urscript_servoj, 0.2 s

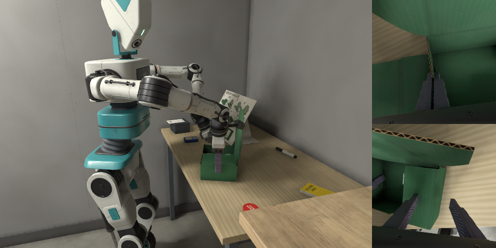R joints 94 39 -114 94 105 -53 48, 483 -126 869, 1 32 -95, -2 -95 -32, 74. L joints 91 24 -128 106 -135 56 -76, 496 114 800, 47 -1 -88, -1 -100 0, 2. Torso joints 390. Base. Camera 474 -1093 1342, -13 95 -29, 99 13 -2
servoj([1.6414, 0.6815, -1.9960, 1.6380, 1.8381, -0.9281, 0.8393]) # right
rq_move(108) # right
servoj([1.5861, 0.4248, -2.2307, 1.8557, -2.3561, 0.9792, -1.3197]) # left
rq_move(251) # left
set_torso([0.390])
set_base([0.000, 0.000, 0.0000])

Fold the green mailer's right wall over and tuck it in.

servoj([1.6579, 0.5965, -2.0255, 1.6379, 1.7650, -0.9277, 0.9549]) # right
rq_move(167) # right
servoj([1.5568, 0.4107, -2.2403, 1.8269, -2.3811, 0.9743, -1.3052]) # left
rq_move(254) # left
set_torso([0.389])
set_base([0.000, 0.000, 0.0002])
